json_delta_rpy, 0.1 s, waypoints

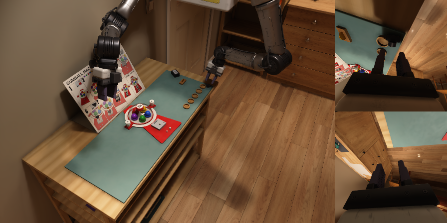R 665 -69 379, 39 10 -91, -92 11 -38, 35. L -12 79 73, 26 -18 -95, -2 98 -19, 30. Base. Camera 1185 494 999, -62 -37 -69, -51 86 0

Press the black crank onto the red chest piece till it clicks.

{"right": {"position": {"x": 0.4, "y": -0.4, "z": -0.1}}, "left": {"position": {"x": 9.7, "y": -6.1, "z": -30.8}, "rotation": {"roll": 0.0, "pitch": 0.0, "yaw": 0.3}}, "base": {"forward": -0.5, "left": 0.1, "turn_left": 0.0}}
